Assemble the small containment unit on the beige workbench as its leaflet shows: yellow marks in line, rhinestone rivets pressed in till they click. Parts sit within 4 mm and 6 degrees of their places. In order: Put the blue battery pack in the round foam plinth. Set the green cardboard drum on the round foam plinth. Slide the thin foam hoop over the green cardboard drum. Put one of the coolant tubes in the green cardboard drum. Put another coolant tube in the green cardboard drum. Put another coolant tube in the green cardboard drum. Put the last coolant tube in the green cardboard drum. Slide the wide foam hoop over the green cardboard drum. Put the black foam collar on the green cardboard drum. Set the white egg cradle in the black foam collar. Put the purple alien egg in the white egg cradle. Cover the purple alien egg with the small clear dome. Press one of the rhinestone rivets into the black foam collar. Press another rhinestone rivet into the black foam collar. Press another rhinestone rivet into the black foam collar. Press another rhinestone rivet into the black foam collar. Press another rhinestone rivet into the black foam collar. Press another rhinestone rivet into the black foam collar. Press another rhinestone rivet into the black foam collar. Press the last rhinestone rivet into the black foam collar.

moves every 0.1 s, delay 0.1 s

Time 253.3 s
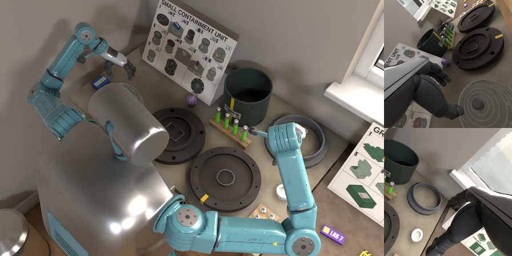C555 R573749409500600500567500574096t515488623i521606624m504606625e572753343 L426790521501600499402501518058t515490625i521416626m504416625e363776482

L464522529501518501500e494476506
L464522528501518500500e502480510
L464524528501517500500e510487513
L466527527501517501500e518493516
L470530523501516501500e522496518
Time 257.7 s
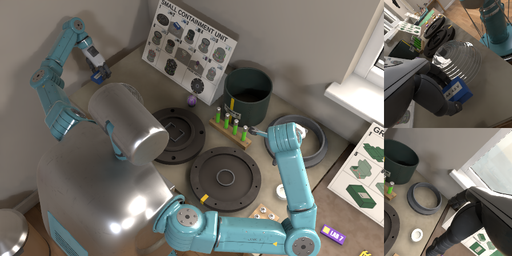C555 R573749409500600500567500574096t515488623i521606624m504606625e572753343 L404806539499600501415499553042t515483624i521426626m504426625e364765488

L533470474499482499500e474483483
L536474472499482499500e483498485
L537477471500482499500
L538480470500481499500
L539483469500481499500
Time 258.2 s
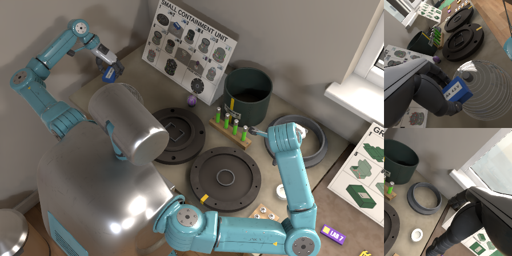C555 R573749409500600500567500574096t515488623i521606624m504606625e572753343 L422792524498600501403498523042t515483624i521426626m504426625e356763481

L540486469500481499500
L540489468499482498500
L541492468499482498500
L541495469500481499500
L541498469500481499500e504428509
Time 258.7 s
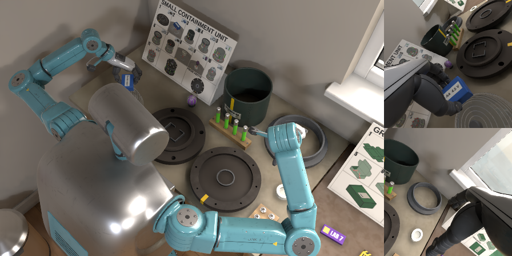C555 R573749409500600500567500574096t515488623i521606624m504606625e572753343 L443786507499600500401499490042t515483624i521426626m504426625e355755483

L541500469500481499500e517407509
L541505468500481499500
L541509468500482499500
L540513468500482499500
L539517469500482499500
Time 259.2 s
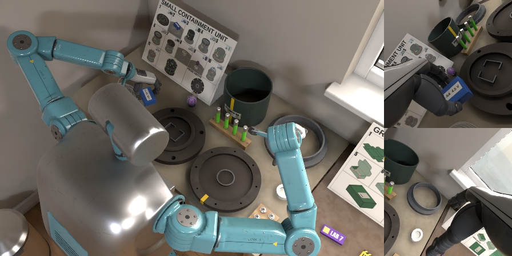C555 R573749409500600500567500574096t515488623i521606624m504606625e572753343 L463788490498600500410498457042t515483624i521426626m504426625e377714488

L538523471500482498500e578488520
L536528474500482498500e577511522
L530533478500483498500e568533523
L523536484500485499500e557540518
Re500500500 L514533490500490499500t499486498e539533510
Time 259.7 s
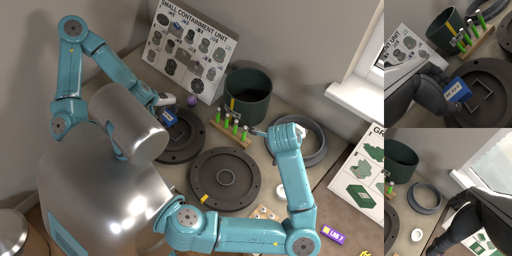C555 R573749409500600500567500574096t515488623i521606624m504606625e572753343 L480803476499600500428499431042t515483624i521426626m504426625e414720498

L507526495
L502515498
hold
hold
hold
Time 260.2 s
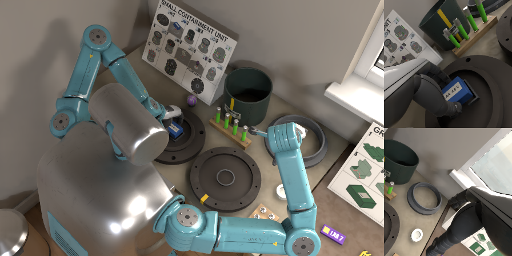C555 R573749409500600500567500574096t515488623i521606624m504606625e572753343 L483812473500600500432500427042t514483624i521426626m504425625e421727499

L500500501
L500502500500499500500
L500504500t502486498
L500506500
L499506500
L499506500
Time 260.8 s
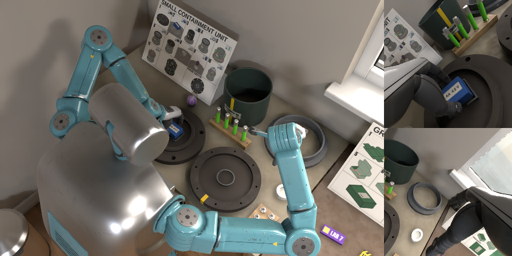C555 R573749409500600500567500574096t515488623i521606624m504606625e572753343 L483813473500600500432500426042t515483624i521426626m504426625e421728499

L500505500
L501505500
L500505500
L500505500
L500504500
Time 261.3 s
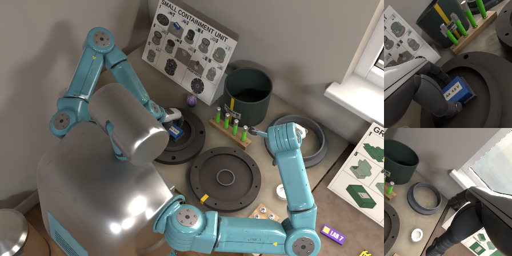C555 R573749409500600500567500574096t515488623i521606624m504606625e572753343 L483816473500600500432500426042t515483624i521426626m504426625e422730500

L500504500
L500500500500500500500
hold
hold
hold
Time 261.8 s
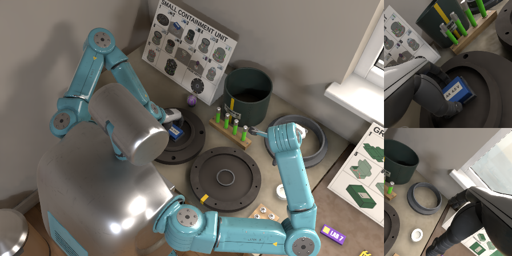C555 R573750409500600500567500574096t515488623i521606624m504606625e572753343 L483817474500600500432500426042t515483625i521426626m504426625e423730500

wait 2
L500500499t500490499i500505499m500503499
Lt500497500i500501500m500501500
Lt500501500i500499500m500499500
Lt500501500i500499500m500499500
Lt500502500i500498500m500498500
Lt500502500i500498500m500497500
Lt500505500i500493500m500493500
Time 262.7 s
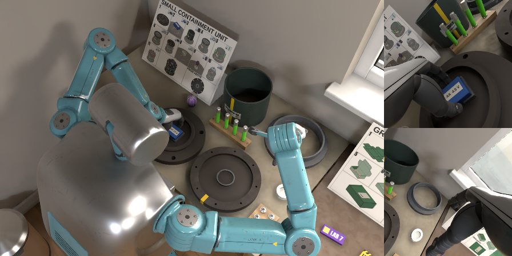C555 R573749409500600500567500574096t515488623i521606624m504606625e572753343 L483817473500600500433500426046t515486625i521424626m504424625e423730500

Lt500503500i500494500
hold
hold
L500498500t500499500
L500492500
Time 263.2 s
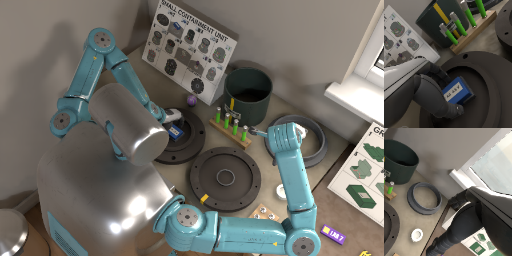C555 R573749409500600500567500574096t515488623i521606624m504606625e572753343 L483817473500600500433500426056t515489625i521418626m504418625e423730500

L498485501t500503500i500497500m500497501
L494482504500502500500t500509500i500491500m500491501
L488482510500505500500t500512500i500488500m500488500
L480482517500509500500
L473481522500513500500
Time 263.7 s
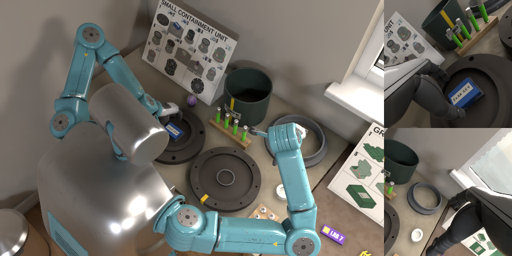C555 R573750409500600500567500574096t515488623i521606624m504606625e572753343 L478808477500600500427500431077t515499625i521407626m504407625e409724500

L468480525500516501500e422500490
L466479526500517501500
L465479527500517500500
L465480528500517500500
L465481528500517501500
